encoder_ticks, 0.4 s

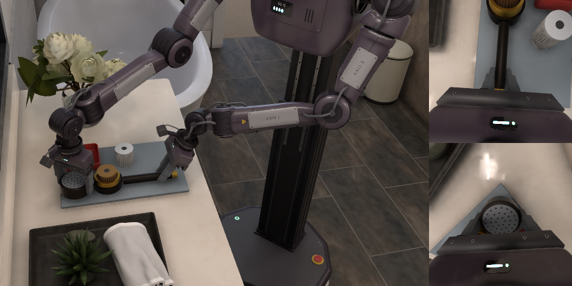R joints 37 11 11 38 -8 -76 -19, 598 -370 43, 0 1 -100, 20 -98 -1, 82. L joints 24 -6 -74 63 -7 -49 42, 409 -214 27, 37 -34 -86, -67 -74 0, 24. Torso joints 898. Base. Camera 1317 484 1057, -68 -39 -62, -54 84 6
2470,2172,2177,2476,1952,1182,1835,82,2324,1982,1204,2762,1972,1491,2522,24,898,0,0,2048

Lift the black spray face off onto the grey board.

2488,2172,2170,2423,1986,1222,1860,71,2323,1975,1208,2744,1966,1497,2523,13,898,0,0,2048
